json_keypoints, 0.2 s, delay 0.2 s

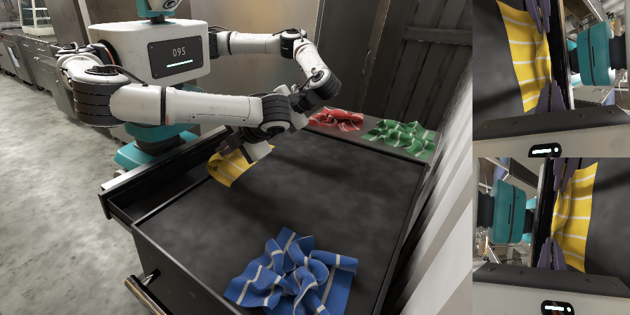R 368 -72 1018, -71 21 -67, 68 0 -73, 4. L 367 72 1015, -71 -21 -67, -69 0 73, 4. Base. Camera 780 -538 1382, -52 67 -53, 79 61 0
{"right": {"points": [453.0, -97.1, 1098.2, 359.3, -71.8, 1026.6, 375.8, -71.9, 1009.1]}, "left": {"points": [452.8, 96.9, 1095.9, 359.0, 72.0, 1024.3, 375.6, 72.0, 1006.6]}, "base": [0.0, 0.0, 0.000]}

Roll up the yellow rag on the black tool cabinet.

{"right": {"points": [438.7, -96.8, 1075.5, 342.4, -71.7, 1007.1, 359.9, -71.7, 987.5]}, "left": {"points": [438.3, 96.6, 1073.0, 342.3, 71.8, 1004.2, 359.8, 71.8, 984.8]}}
